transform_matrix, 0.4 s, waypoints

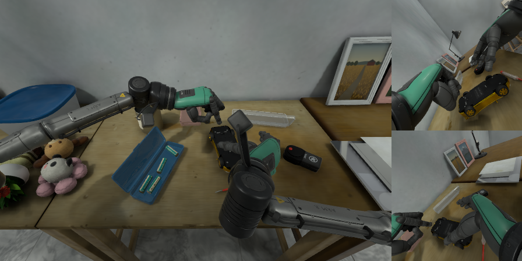R 530 -79 113, 81 30 -50, 34 -94 0, 96, tips 15 -9 124, 21 102 125, 4 103 125, -12 104 122, -28 102 103. L 610 -18 109, 11 -58 -80, -11 80 -59, 0, tips 21 -44 80, 17 -48 125, 6 -44 74, -10 -40 66, -22 -39 60. Base. Head 5 25. Camera 223 7 417, 74 7 -67, 8 -100 -2
right matrix: 0.472 0.340 0.813 0.530 0.167 -0.940 0.297 -0.079 0.865 -0.004 -0.501 0.113; gripper: 0.096; thumb: 0.015 -0.009 0.124; index: 0.021 0.102 0.125; middle: 0.004 0.103 0.125; ring: -0.012 0.104 0.122; little: -0.028 0.102 0.103
left matrix: -0.988 -0.111 0.105 0.610 -0.152 0.797 -0.585 -0.018 -0.019 -0.594 -0.805 0.109; gripper: 0.000; thumb: 0.021 -0.044 0.080; index: 0.017 -0.048 0.125; middle: 0.006 -0.044 0.074; ring: -0.010 -0.040 0.066; little: -0.022 -0.039 0.060
base: 0.000 0.000 0.000
head: 0.081 0.429

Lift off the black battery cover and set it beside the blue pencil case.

right matrix: 0.507 0.299 0.809 0.518 0.162 -0.954 0.251 -0.064 0.847 0.004 -0.532 0.110; index: 0.021 0.103 0.125; ring: -0.013 0.104 0.121; little: -0.028 0.103 0.104
left matrix: -0.988 -0.111 0.105 0.610 -0.152 0.797 -0.585 -0.018 -0.019 -0.594 -0.804 0.109; thumb: 0.021 -0.044 0.081
head: 0.078 0.429
